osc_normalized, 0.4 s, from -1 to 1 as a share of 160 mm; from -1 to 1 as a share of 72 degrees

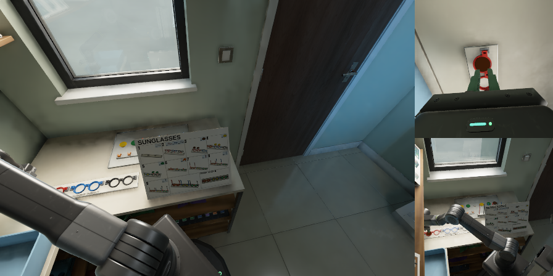R 713 218 65, 0 0 -100, 83 -56 0, 17. Base. Head -46 45. Camera -110 -56 776, 49 -51 -71, -72 -69 0

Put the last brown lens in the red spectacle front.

[-0.092, -0.555, 0.137, 0.001, -0.002, -0.007, 0.63, 0.000, 0.000, 0.000, 0.000, 0.000]
